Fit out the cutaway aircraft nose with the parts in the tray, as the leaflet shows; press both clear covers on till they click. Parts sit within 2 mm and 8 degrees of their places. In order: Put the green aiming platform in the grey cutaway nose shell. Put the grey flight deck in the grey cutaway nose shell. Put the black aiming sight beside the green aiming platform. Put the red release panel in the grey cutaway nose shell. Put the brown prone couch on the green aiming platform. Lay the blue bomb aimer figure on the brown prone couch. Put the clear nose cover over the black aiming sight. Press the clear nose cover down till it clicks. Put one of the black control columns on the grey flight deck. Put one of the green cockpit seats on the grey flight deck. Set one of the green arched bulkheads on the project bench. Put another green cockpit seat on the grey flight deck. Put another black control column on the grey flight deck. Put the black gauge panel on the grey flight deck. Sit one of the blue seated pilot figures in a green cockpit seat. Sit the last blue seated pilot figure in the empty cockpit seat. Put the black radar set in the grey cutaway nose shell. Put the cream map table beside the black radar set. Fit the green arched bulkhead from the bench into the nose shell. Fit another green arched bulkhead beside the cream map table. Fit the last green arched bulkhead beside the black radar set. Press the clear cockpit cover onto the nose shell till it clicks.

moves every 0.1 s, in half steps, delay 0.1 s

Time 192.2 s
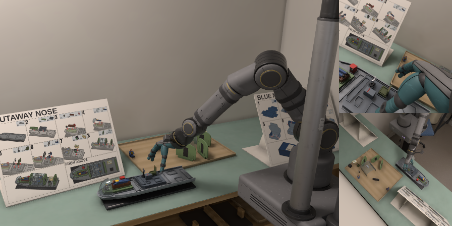C520 R493654545464592483455499589081t513490603i518589604m504588605e573558502

hold
hold
Rt500502501i500498501m500499500
R504494506501502498500t500512501i500491501m500493500
R508488515501504498500t500517501i500486501m500488500
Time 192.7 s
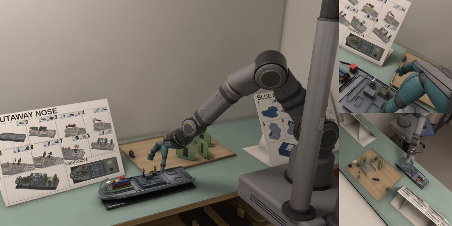C520 R493654545465592484456499590076t512496604i517583606m504586605e573558502

R516482530502510496500i500488500m500488500
R529482550501518494500t500511500i500490500m500488500
R541482571503526490500t500512500i500489500m500488500
R551484592503534488500t500513500i500488500m500488500
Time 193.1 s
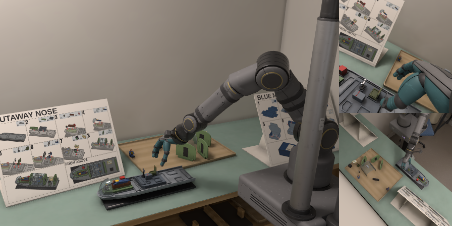C520 R497652552466593487463500593049t512510604i517570606m504572605e573559498

R560486610504538487500t500511500i500489500m500488500
R565488621503544484500t500510500i500488500m500488500
R570490626503546484500t500507500i500494500m500489500
R569492627502546483500t500503500i500494500m500495500
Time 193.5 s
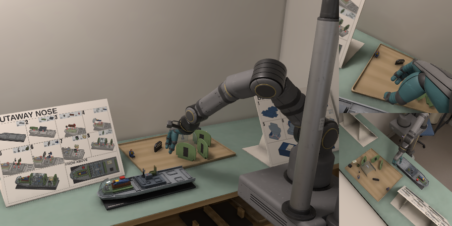C520 R508650572473596496487500599023t512522605i517557606m504558605e568565495

R571496628502546483500t501500500i500498500m499500500
R570498630500546482500t501504499i500495499m500499500e445564540
R571500628500546482500t500501500i500499500m500498500
R569500627497546483500t500502500i500498500m500499500
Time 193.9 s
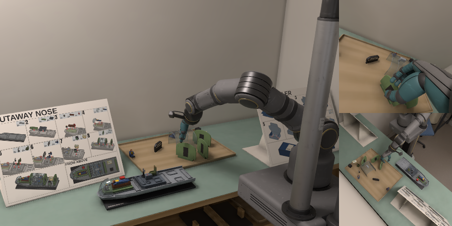C520 R520649594483598503514500599017t513525604i517553605m504555605e559575501

R571502628495546484500t500505499i500497499m500498499
R571504628495546484500t499500500i500501500m500499500
R567508622495542484500t500499500
R563510613495538487500
